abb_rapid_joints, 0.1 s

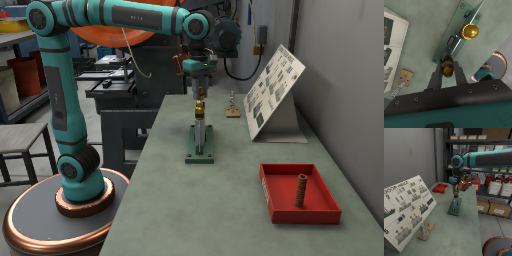R joints 15 -4 101 0 83 -146, 595 -143 169, 0 0 -100, -75 -66 0, 27. Camera 609 -1116 498, -4 91 -42, 100 4 -2
MoveAbsJ [14.9,-4.3,101.2,-0.3,83.0,-146.2], vmax, fine, tool0;
g_MoveTo 27.0;

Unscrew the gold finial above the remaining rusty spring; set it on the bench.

MoveAbsJ [15.0,-4.5,100.4,-0.2,83.6,-116.8], vmax, fine, tool0;
g_MoveTo 0.0;
